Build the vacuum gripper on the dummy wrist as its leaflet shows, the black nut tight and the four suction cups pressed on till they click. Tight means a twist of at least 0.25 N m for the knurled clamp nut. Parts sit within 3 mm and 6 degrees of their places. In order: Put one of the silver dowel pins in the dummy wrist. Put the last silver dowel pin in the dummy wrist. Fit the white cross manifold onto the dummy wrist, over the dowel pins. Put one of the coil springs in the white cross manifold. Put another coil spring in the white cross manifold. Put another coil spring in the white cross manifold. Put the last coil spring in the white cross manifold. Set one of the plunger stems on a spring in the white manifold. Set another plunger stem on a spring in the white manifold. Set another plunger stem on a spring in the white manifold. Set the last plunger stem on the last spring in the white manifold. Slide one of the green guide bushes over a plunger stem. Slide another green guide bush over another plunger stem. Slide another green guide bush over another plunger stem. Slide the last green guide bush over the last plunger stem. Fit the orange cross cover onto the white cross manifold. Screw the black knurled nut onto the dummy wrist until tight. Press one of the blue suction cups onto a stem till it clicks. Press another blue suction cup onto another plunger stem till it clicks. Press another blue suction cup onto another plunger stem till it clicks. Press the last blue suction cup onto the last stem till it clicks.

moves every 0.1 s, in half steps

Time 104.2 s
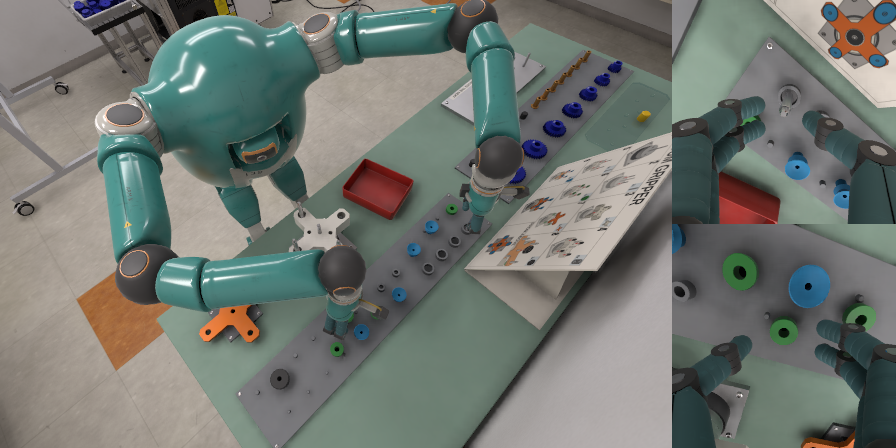C560 R497678297500600500459500409054t500463646i512535647m488535647e422621297 L568673350511599511484512402030t500524646i512477647m488477646e562602418

L500516500t500495500i500505500m500505500
L500508500t500495500i500505500m500504500
L500504500t500495500i500505500m500504500
Lt500495500i500505500m500505500
Lt500495500i500505500
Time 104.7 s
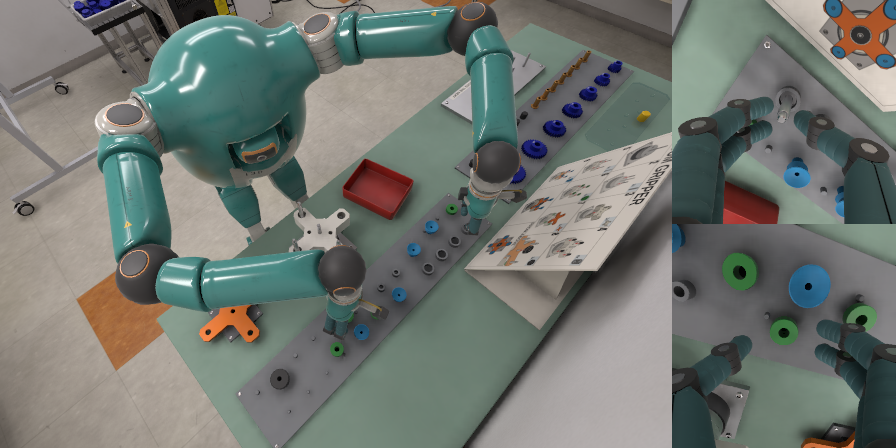C560 R497678297500600500459500409054t500463646i512535647m488535647e422622297 L568676350511599510484512402016t500517646i512484647m488483646e562603418

Lt500495500i500505500m500505500
Lt500495500i500505500m500505500
Lt500495500i500505500m500505500
Lt500495500i500505500m500505500
Lt500499500i500501500m500505500
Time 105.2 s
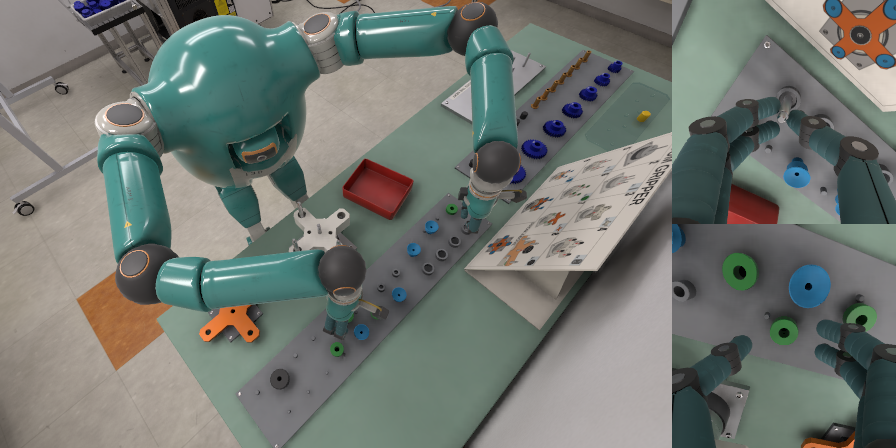C560 R497678297500600500459500409054t500463646i512535647m488535647e422622297 L568676350511599510484512402004t500510646i512489647m488490647e562603418

Lt500500499m500505500
Lm500505500
Lt500493497i500507497m500502498
Lt500487495i500510496m500505497
Lt500484493i500513495m500507496
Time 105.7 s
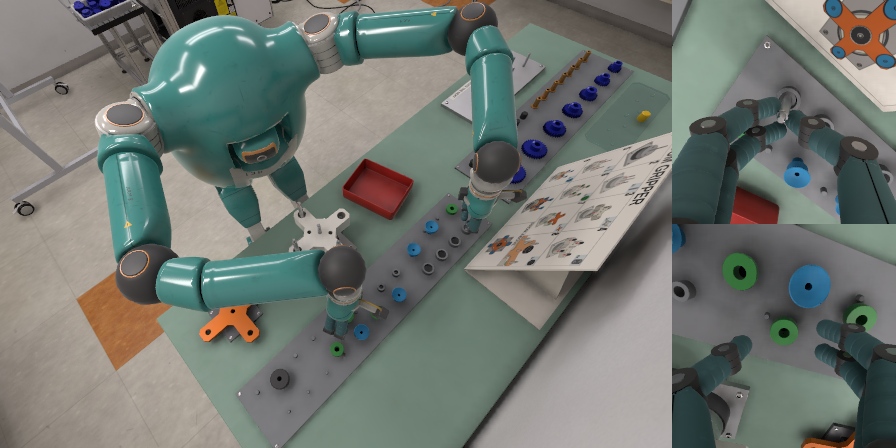C560 R497678297500600500459500409054t500463646i512535647m488535647e422622297 L568676350511599510484512402000t500509645i512489647m488496645e562603418

Lt500486494i500514495
Li500515494
Lt500489495
Li500516493
hold
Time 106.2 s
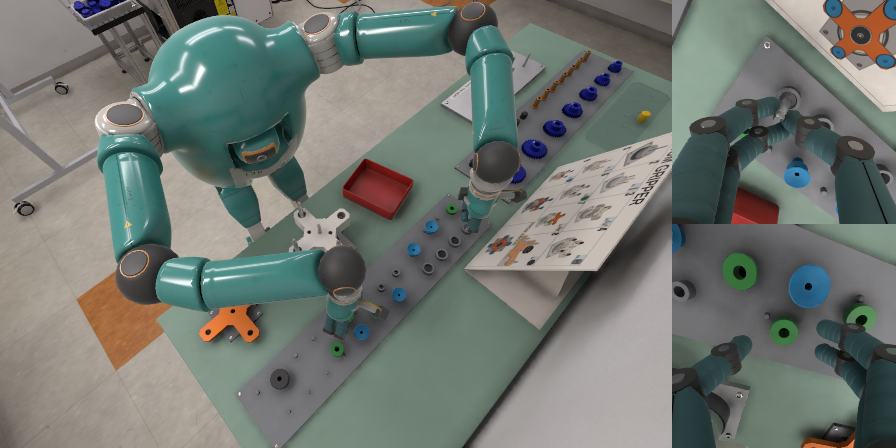C560 R497678297500600500459500409054t500463646i512535647m488535647e422622297 L568676350511599510484512402000t500507645i512489648m488498644e562603418

hold
L500490500
L498478502
L486470502
L470468500
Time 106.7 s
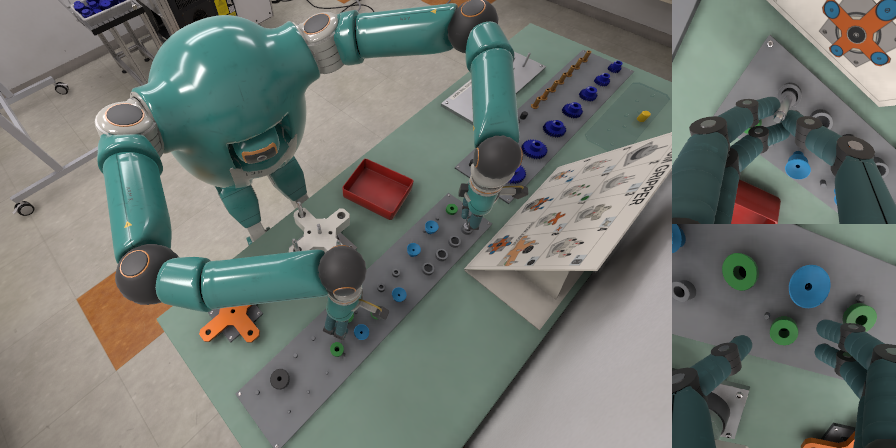C560 R497678297500600500459500409054t500463646i512535647m488535647e422622297 L567672350511599510484512402000t500507645i512489647m488498644e562602418

L445468500
L423470501
L409472501
L405476501e488476484
L403476501
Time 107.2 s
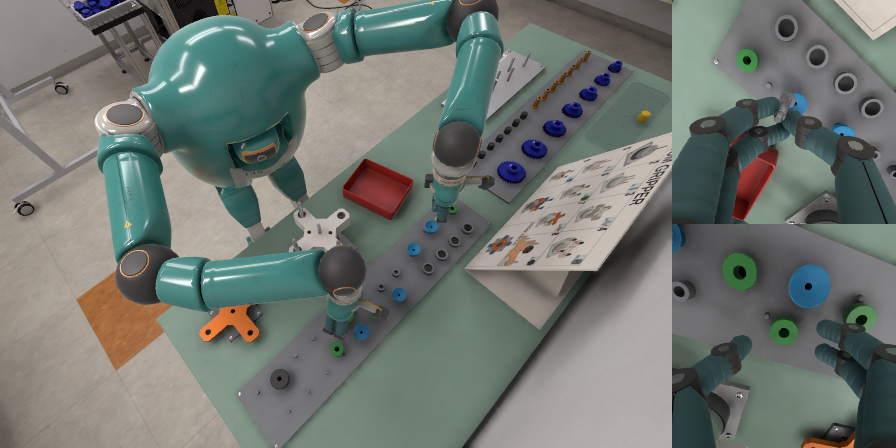C560 R497678297500600500459500409054t500463646i512535647m488535647e422622297 L547664350511599510484512402000t500507645i512489647m488498644e560597416

L403476501
L403478501
L403476501
L403476501500500502500
L403476501e469474459
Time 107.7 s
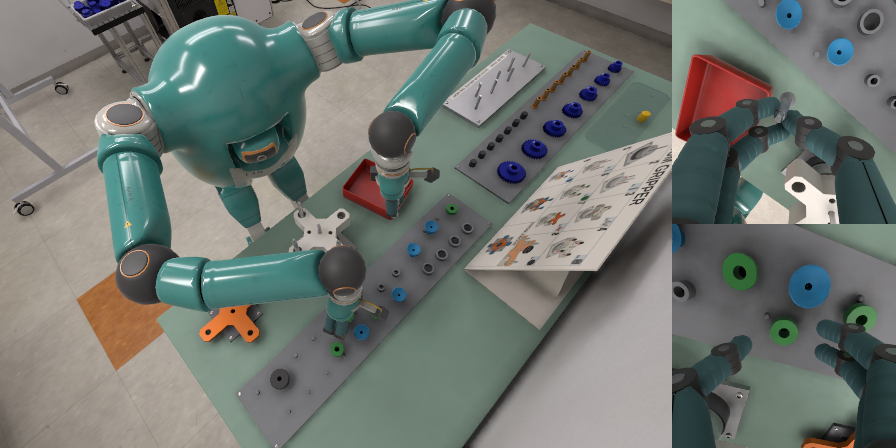C560 R497678297500600500459500409054t500463646i512535647m488535647e422622297 L520657351511599510484512402000t500507645i512489647m488498644e555591407

L403480501e464470457
L403480501
L413484502
L423490501
L445498500
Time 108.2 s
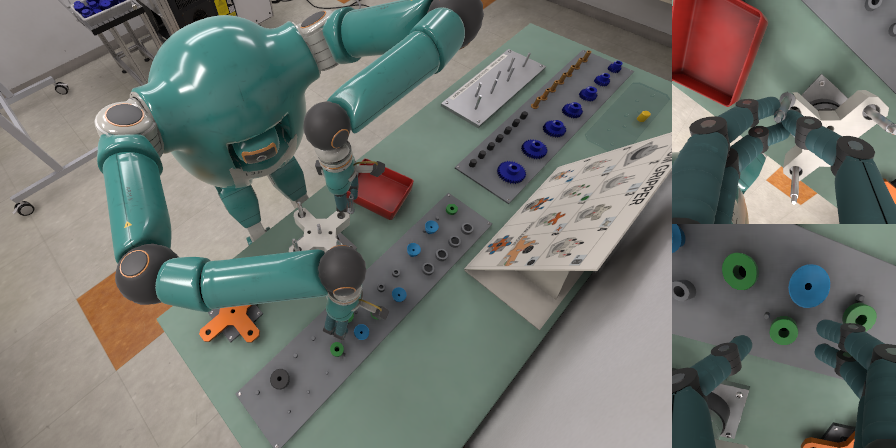C560 R497678297500600500459500409054t500463646i512535647m488535647e422622297 L496653351511599510484512402000t500507645i512489647m488498644e545585396

L468506500
L486506500
hold
Lt500490495i500517492
hold
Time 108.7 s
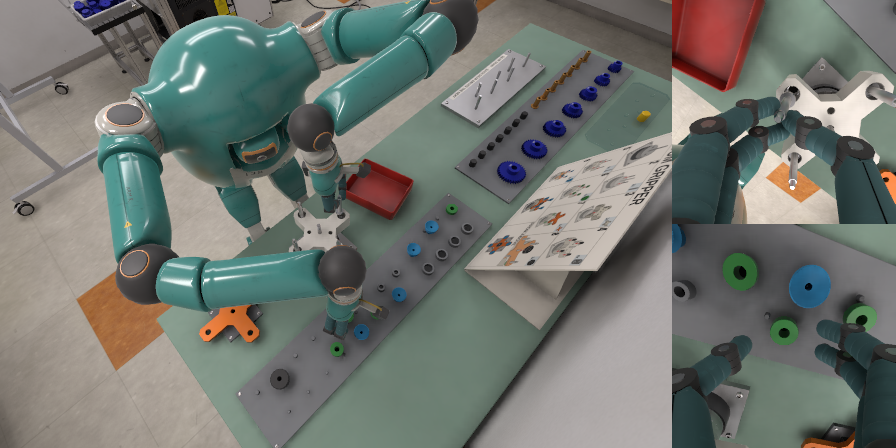C560 R497678297500600500459500409054t500463646i512535647m488535647e422622297 L491654351511599511484512402000t500507645i512489647m488498644e543585393

hold
L500502498500502498500
L501504494501502496500
L501504494501500494500
L501506494503500494500
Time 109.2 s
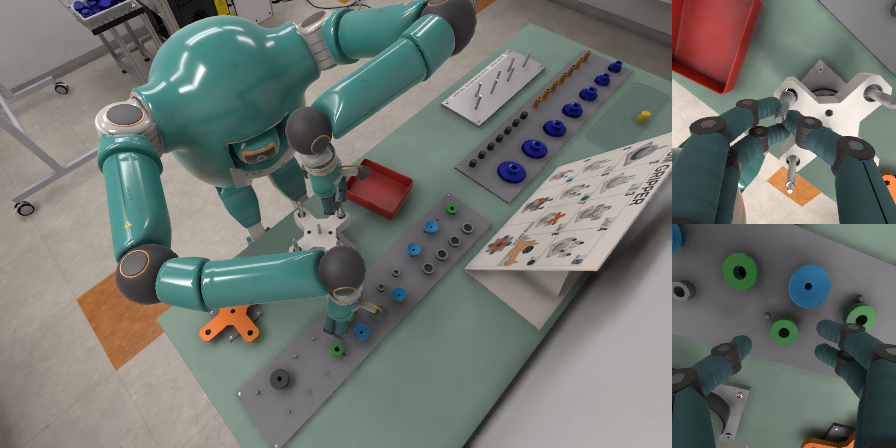C560 R497678297500600500459500409054t500463646i512535647m488535647e422622297 L492654351513599511484513402000t500507645i512489647m488499644e541585392

L501506496
L500508498
L500510500
L500510500
L500508500
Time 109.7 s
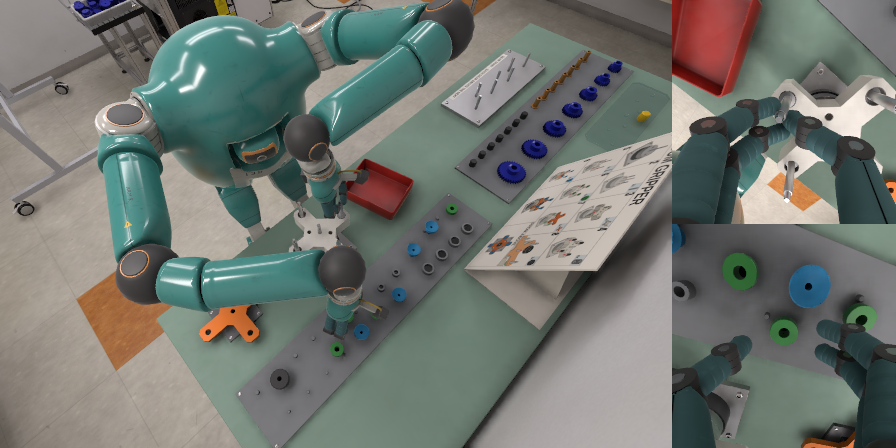C560 R497678297500600500459500409054t500463646i512535647m488535647e422622297 L492657350514598512484514402000t500507645i512489647m488499644e541586390

L500508500
L500508500
L500508500
L500508500
hold
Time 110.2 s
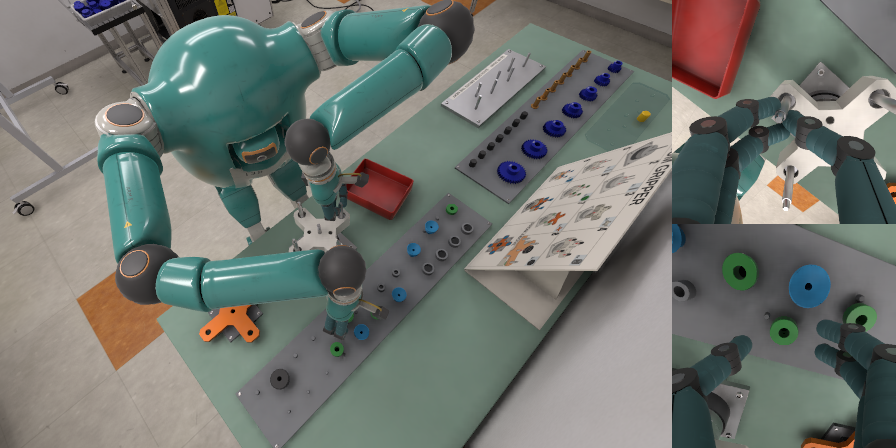C560 R497678297500600500459500409054t500463646i512535647m488535647e422622297 L492659350514598512484514402000t500507645i512489647m488499644e541587390

hold
hold
R500508500t500509500i500492500m500492500 L500498500t500495498i500509497m500502499
R500514498t500512500i500488500m500488500 Lt500499500i500501500m500501500
R502518498t500512500i500488500m500488500 L500498500t500501500i500498500m500498500
R502518500t500513500i500488500m500488500 Lt500503500i500497500m500497500
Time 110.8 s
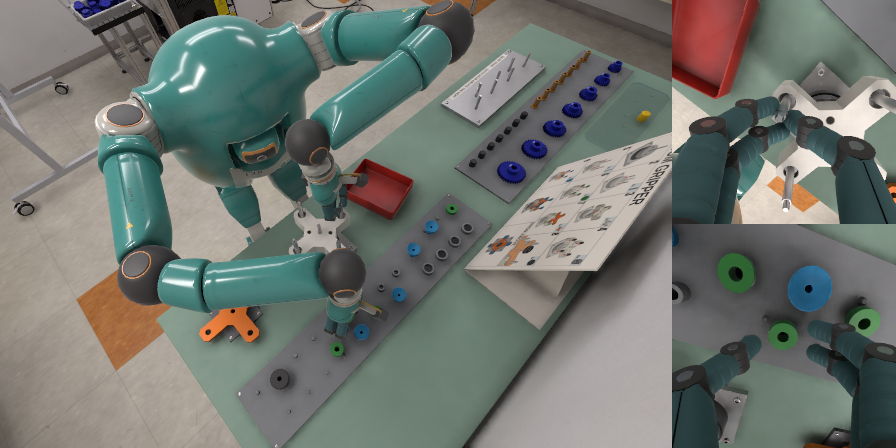C560 R497681297500600500459500409035t500473646i512526647m488526647e422623297 L492659350514598512484514402000t500509646i512487648m488498644e541587390

R502516500t500506500i500495500m500496500 Lt500504499i500497499m500495500
R500512500t500505498i500496499m500497499 Lt500509500i500493499m500490501
Rt500504500i500497500m500497500 Lt500508500i500494499m500488502
Rt500504500i500495500m500495500 Li500497500m500489502
Rt500499500i500501500 Lt500503500
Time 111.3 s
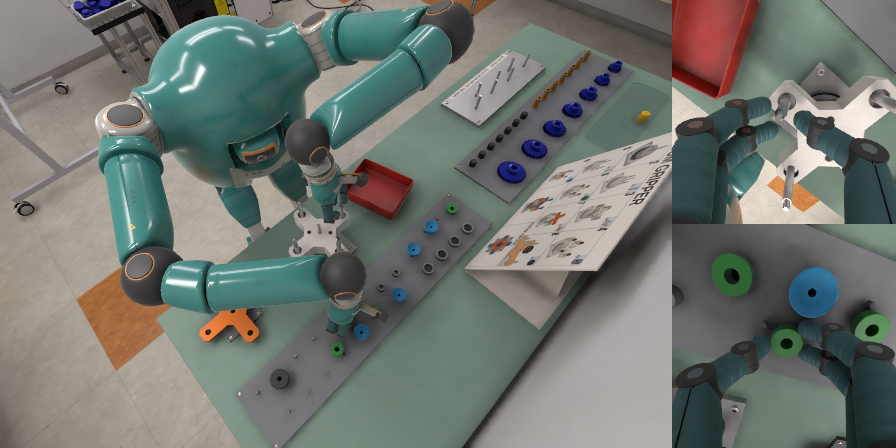C560 R497683297500600500459500409021t500481646i512520647m488520647e422624297 L492659350514598512484514402017t500518645i512481647m488486646e541587390

Rt500502499i500498499m500499499 Li500501500m500496501
Rt500506497i500496498m500497498
Rt500508497i500495498m500497498
Rt500506498i500497499m500497499
Ri500496499m500496499
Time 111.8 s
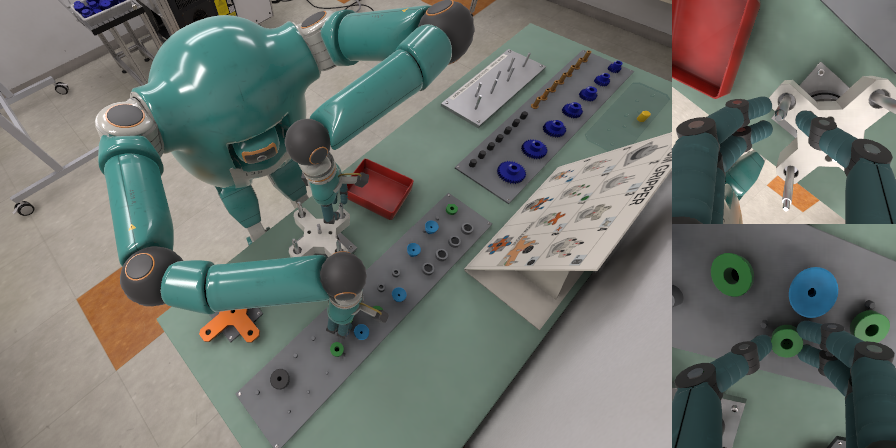C560 R497683297500600500459500409020t500482645i512519646m488519646e422624297 L492659350514598512484514402019t500519645i512482647m488483646e541587390

hold
Ri500495499
Rt500506498 L500498500t500504500i500496500m500495500
Rm500495499 L500486500t500513500i500488500m500487500
L502472498t500517500i500483500m500483500
L516464488498498502500
L534464476498496502500
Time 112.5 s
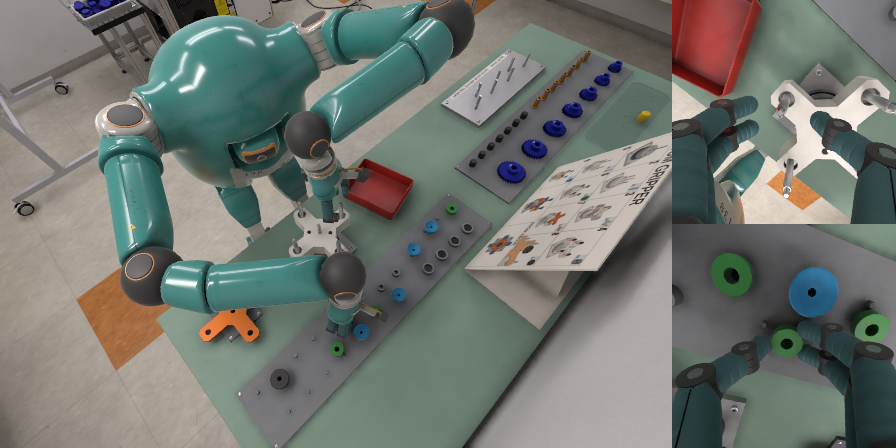C560 R497683297500600500459500409020t500482645i512519646m488519646e422624297 L493654349514598511484513402048t500534645i512468647m488468647e541586391

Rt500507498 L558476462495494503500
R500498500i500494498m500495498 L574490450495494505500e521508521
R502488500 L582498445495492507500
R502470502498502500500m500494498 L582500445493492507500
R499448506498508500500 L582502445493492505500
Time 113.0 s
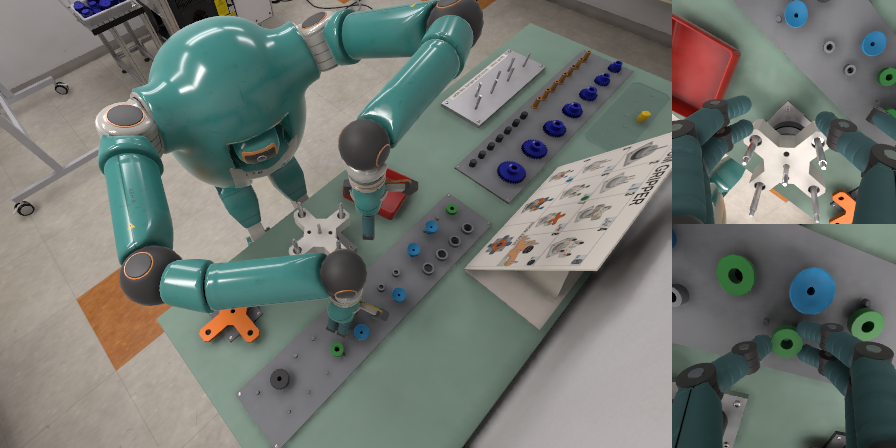C560 R497680297500600500458500409020t500482645i512519646m488519646e422623297 L512651336507599508490508401054t500536645i512465647m488465647e547589396

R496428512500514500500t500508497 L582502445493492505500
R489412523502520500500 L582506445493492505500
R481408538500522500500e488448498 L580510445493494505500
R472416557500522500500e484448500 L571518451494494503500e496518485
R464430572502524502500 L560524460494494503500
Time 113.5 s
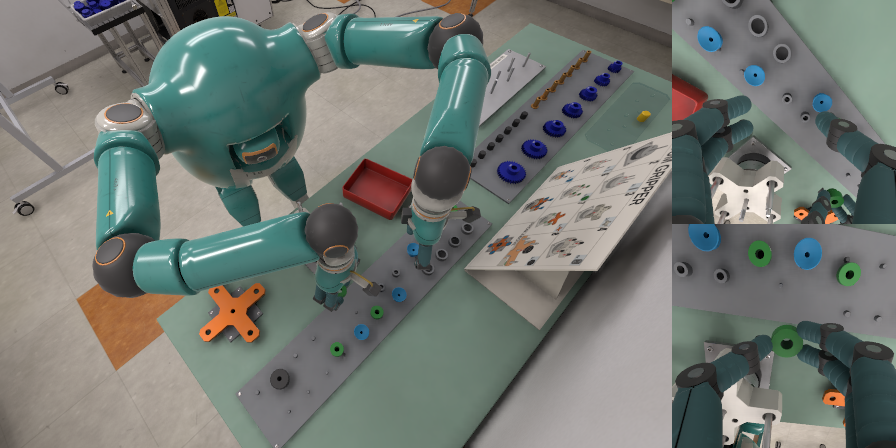C560 R494660304501600499444500417019t500482645i512519646m488519646e419611297 L532652322502600503496503400054t500536645i512465647m488465647e548595393

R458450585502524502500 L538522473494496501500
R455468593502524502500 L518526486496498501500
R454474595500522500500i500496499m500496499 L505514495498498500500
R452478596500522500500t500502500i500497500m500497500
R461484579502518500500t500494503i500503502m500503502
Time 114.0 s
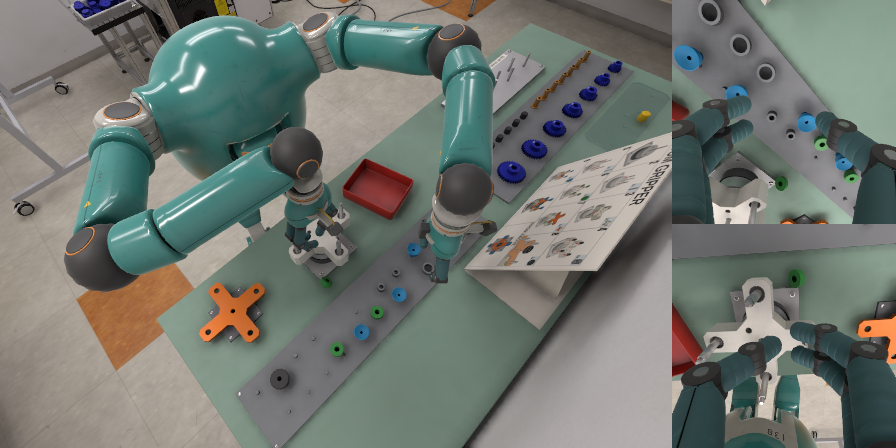C560 R483649328501600499428499431007t500489642i512513645m488513645e416604297 L539658317500600500499500400054t500536645i512464647m488465647e548598392

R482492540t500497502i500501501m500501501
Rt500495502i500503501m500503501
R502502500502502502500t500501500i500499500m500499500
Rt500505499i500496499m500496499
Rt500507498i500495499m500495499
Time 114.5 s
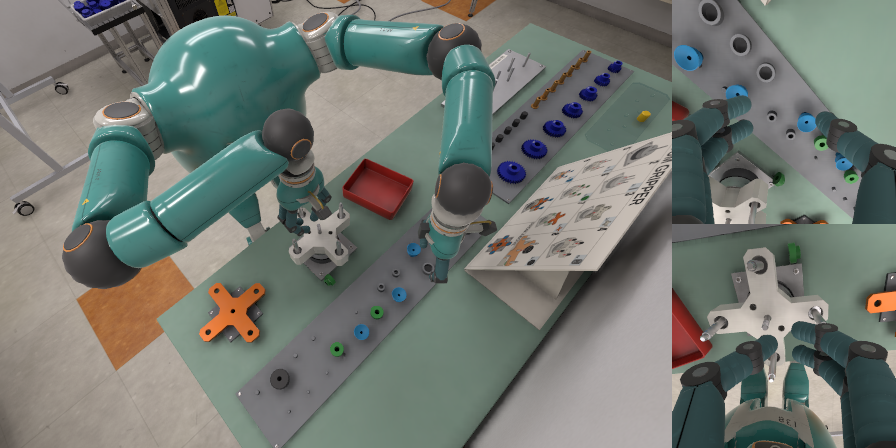C560 R479647335500600499423499436010t500487644i512514646m488514646e416603297 L539658317501600500499500400054t500536645i512464647m488465647e548598392

Rt500495501i500504501m500504501
R503500496500504500500t500484502i500514501m500514501 L503496510
R503498490500508502500t500481502i500517501m500517501 L507490525500502500500
R506498483500516502500 L511480548
R512496475497524504500 L514470571500504500500
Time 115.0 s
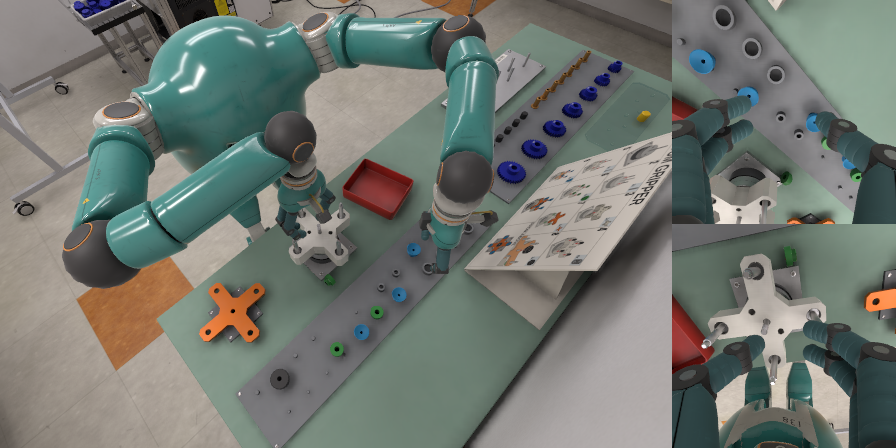C560 R480647333499600500419499441035t500473645i512526646m488526646e416603297 L540655322501600500498500400054t500536645i512464647m488465647e551596397

R515496468497530506500 L518462587500506500500
R515496464499532506500t500499500e503484506 L521460596500506502500
R515500462499534506500e501478506 L523460598502506502500
R515504462499536506500e505482507 L523458598502506500500
R515514468499534504500 L521458596502506500500
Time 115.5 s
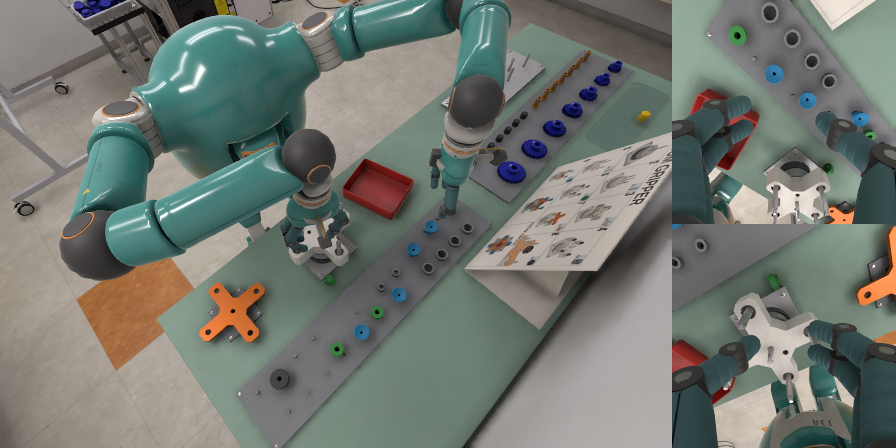C560 R484646324493600500405493469040t500471645i512528646m488528646e418599299 L546644348501600499493499400054t500536645i512464647m488465647e560591422

R512528473499534506500 L521462598502506502500
R509534477499534506500 L521458598502506502500
R508538483499534504500 L523460598502506500500
R506540489501534504500 L521464594502506500500
R503540492501534506500 L518470587
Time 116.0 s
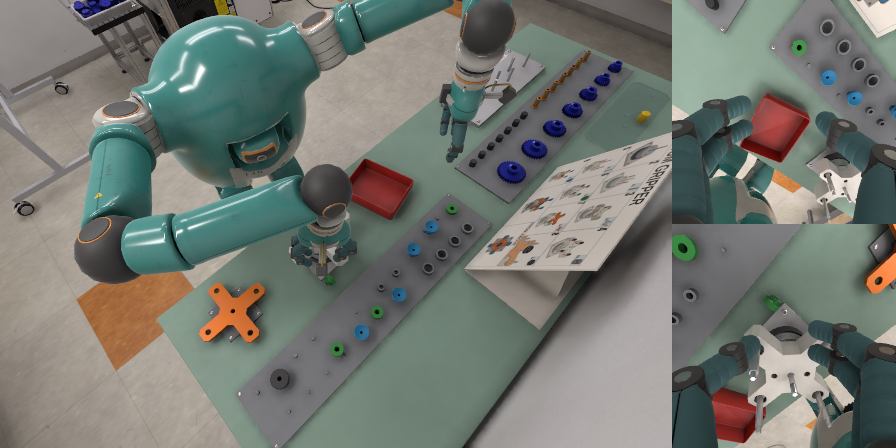C560 R486656318489599503401489500040t500471645i512528646m488528646e420603299 L552634374500600499487499401054t500536645i512464647m488465647e561591448

R503542492501536506500 L515482569502504500500
R503542494501536504500 L510496544
R501542494503534505500 L505502523
R501542496503534505500
R502540498503532505500
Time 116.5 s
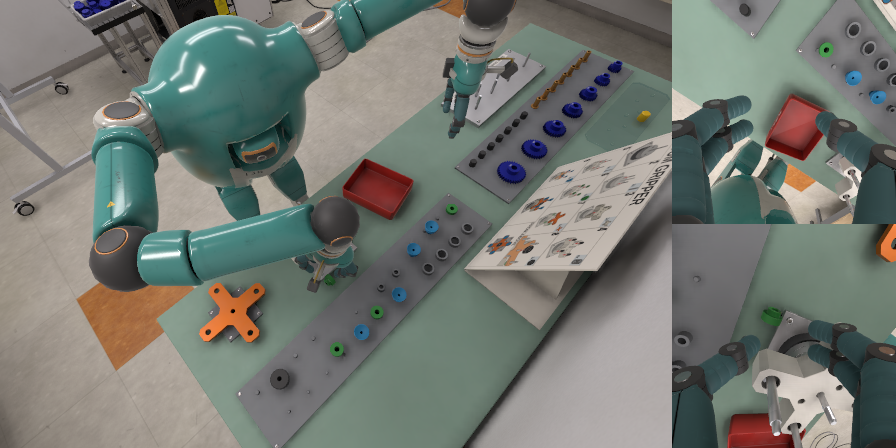C560 R486667317486598509407483532040t500471645i512528646m488528646e421609298 L554631385500600500485500401054t500536645i512464647m488465647e560593458

R500534498504528503500
R500526498502522502500
R500518498502516502500
R500510500
hold
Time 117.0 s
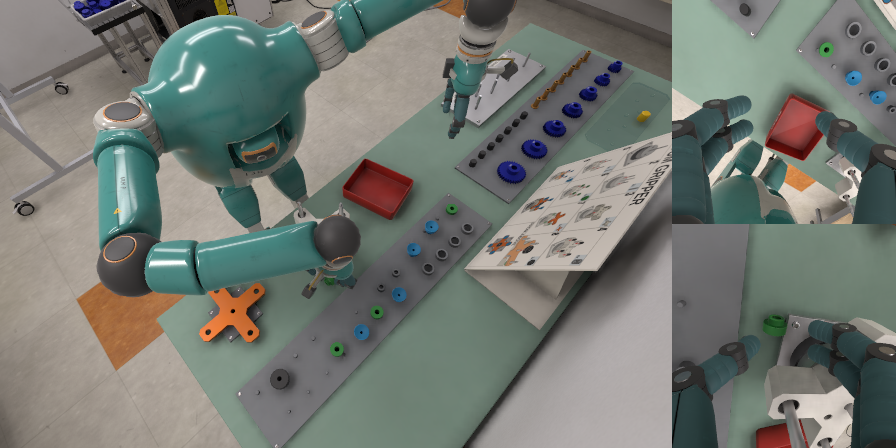C560 R487674317485598514415480548040t500471645i512528646m488528646e421613297 L554631385500600500485500401054t500536645i512464647m488465647e560592457

hold
hold
hold
R500512500
R500526498
R500534498
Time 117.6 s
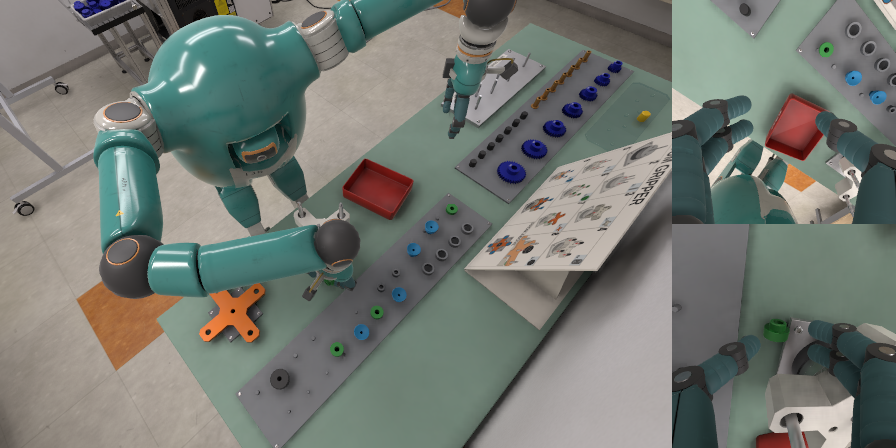C560 R487677317485598514414480548040t500471645i512528646m488528646e421614297 L554631385500600500485500401054t500536645i512464647m488465647e560592457

R502536498500502498500
R502528500
R500518500500500500500
R500508500
hold
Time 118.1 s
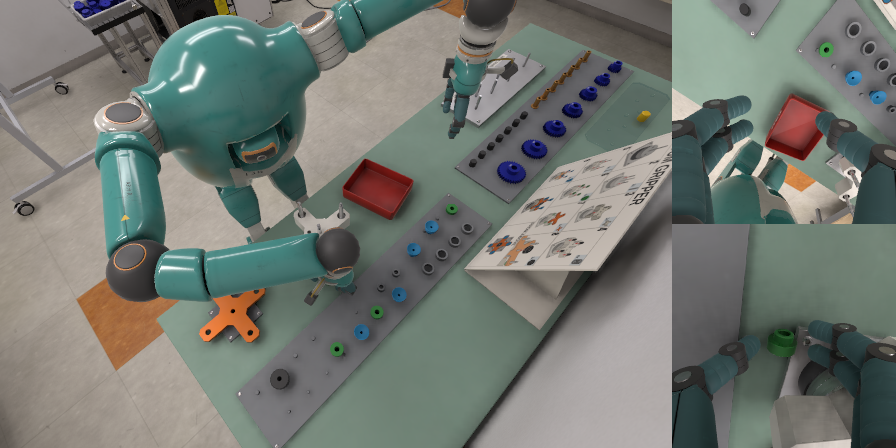C560 R487683317486598514415481548040t500471645i512528646m488528646e421617297 L554631385500600500485500401054t500536645i512464647m488465647e560592457

R500500500
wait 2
R500504500
R498506502
R498508502
R500506500
R500506500
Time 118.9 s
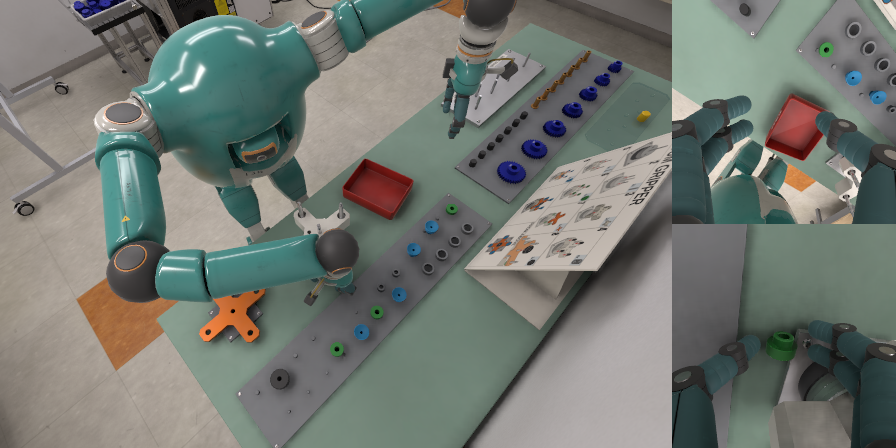C560 R487684317486598514415481548040t500471645i512528646m488528646e421618297 L554631385500600500485500401054t500536645i512464647m488465647e560592457

R500504500
R500504500
R500504500
R500504500
R500500500
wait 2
Rt500499500
hold
Rt500498501
Rt500505500i500495500m500495500
Rt500511500i500489500m500489500
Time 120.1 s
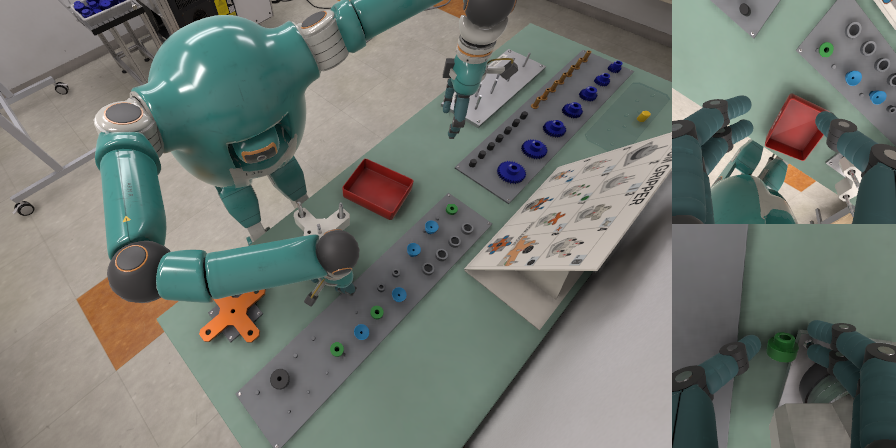C560 R487685317486598514415481548037t500472645i512527646m488527646e421618297 L554631385500600500485500401054t500536645i512464647m488465647e560592457

Rt500512500i500489500m500489500
Rt500501500i500499500m500499500
Rt500504499i500497499m500495499
Rt500507497i500496498m500493498
Rt500511497i500492498m500490498
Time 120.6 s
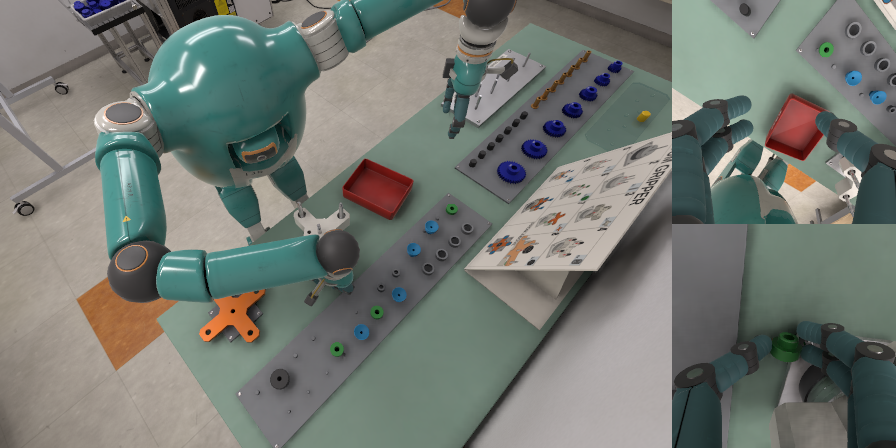C560 R487684317486598514415480548020t500482644i512518645m488521646e421618297 L554631385500600500485500401054t500536645i512464647m488465647e560592457

hold
Rt500507498
Ri500498500m500490498
Rt500507498i500498500
hold
hold
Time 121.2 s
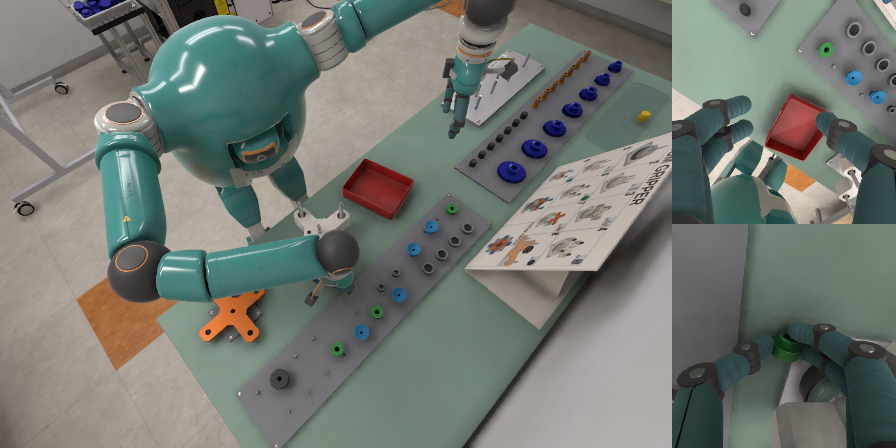C560 R487684317486598514415481548016t500483645i512512644m488521647e421618297 L554631385500600500485500401054t500536645i512464647m488465647e560592457

R500496500
R500488500
R500482500t500508497i500499500m500489497
R500480500
R500482500
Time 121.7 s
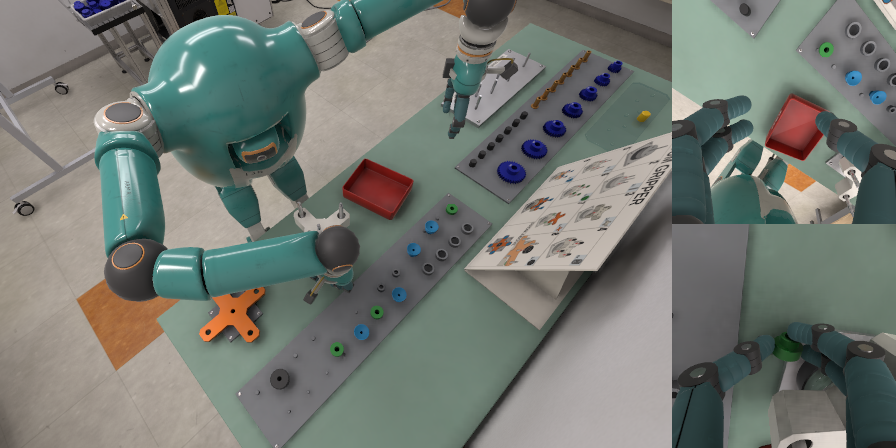C560 R487681317486598514415481548015t500484645i512511644m488522647e421617297 L554631385500600500485500401054t500536645i512464647m488465647e560592457

R500484500
hold
hold
Rt500507498m500487496
hold
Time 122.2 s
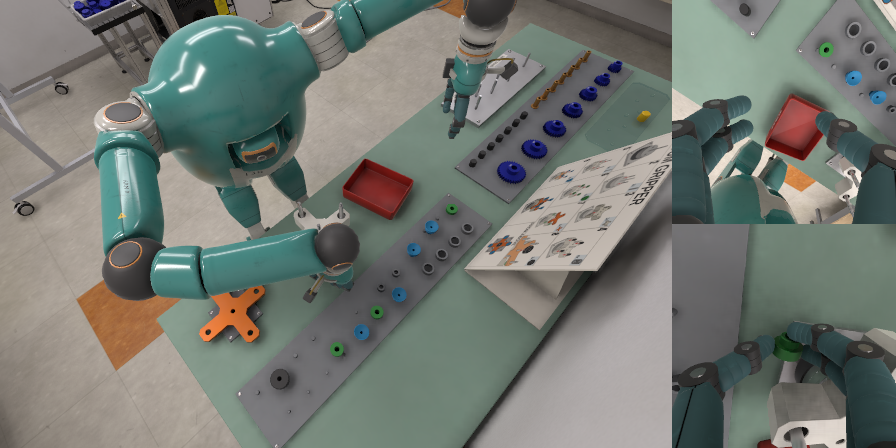C560 R487679317486598514415481548015t500484645i512511644m488521647e421616297 L554631385500600500485500401054t500536645i512464647m488465647e560592457

hold
R500486500 Lt500495500i500505500m500505500
R500468500
R500448500 Lt500495500i500505500m500505500
R500434500 L498500498t500495500i500505500m500505500
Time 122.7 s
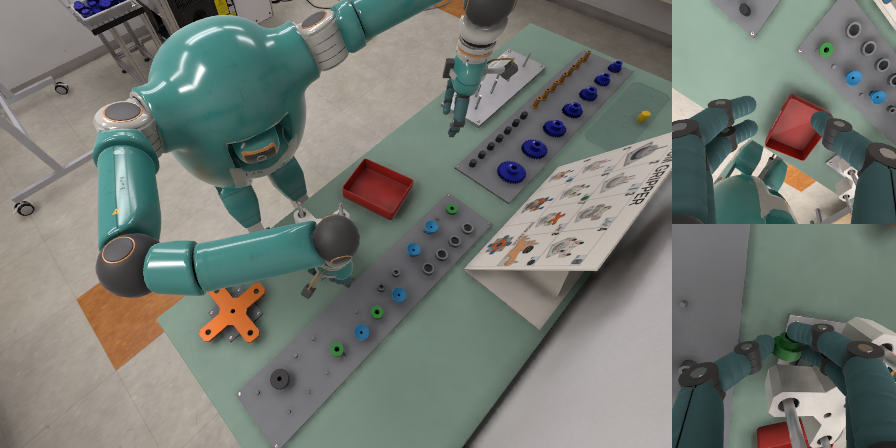C560 R487671317486598514415481548015t500484645i512511644m488521647e420613297 L554631385500600500485500401045t500532645i512469647m488470647e560592457

R500428500 L493496489497502504500t500499500i500502500m500501500
R500426500 L485492478493504507500t500495499i500504499m500504499
R502428500 L471488460486508512500t500499500i500502500m500501500
R506426501 L460484442482512516500t500495499i500504499m500503499
R514428500 L453480431479514519500t500499500i500501500m500501500
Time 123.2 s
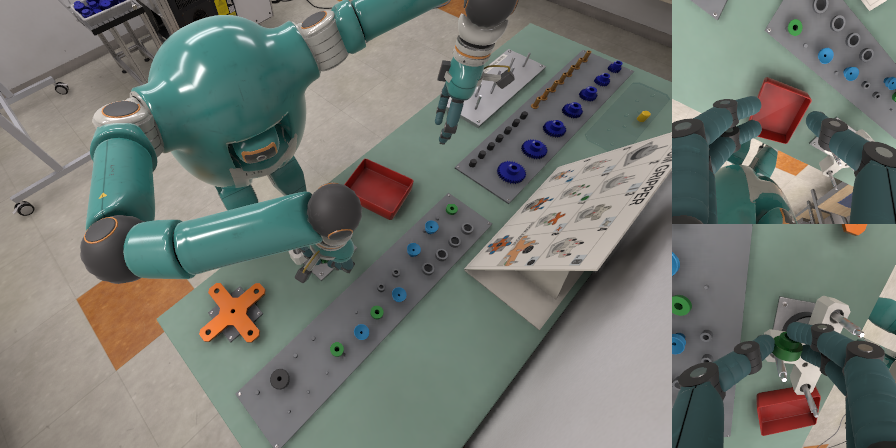C560 R487653317486598514415481549015t500484645i512511644m488521647e421603299 L548629376492599491480490403038t500528645i512473647m488473646e561592453

R520434501502498498500 L450478426479514523500t500496499i500503499m500503499
R518452501511500493500 L448478424477514523500t500501501i500500501m500500501
R512468498520502487500 L446478422475516523500e501494462
R509478495527502482500 L446478422477516523500t500502501i500499501
R511480495529500480500 L446476422477514523500
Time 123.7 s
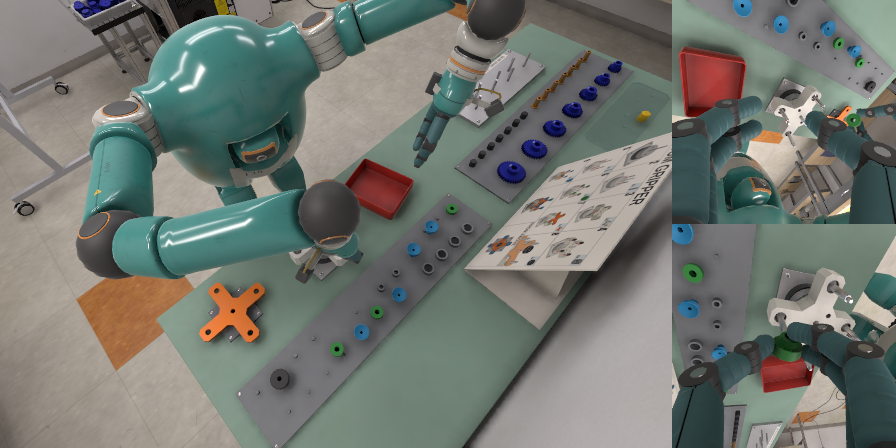C560 R492640317497595530413482546015t500484645i512511644m488521647e421601300 L531622353466590473471463412037t500527646i512473647m488473647e562590442

R512482498529500480500 L446478422477514523500
R512482498529502480500 L448478424475514523500
R513484496529502480500 L450482426475514523500
R514484498531502480500 L449486428477514521500e498510453
R516484498531502480500 L456498441484510516500
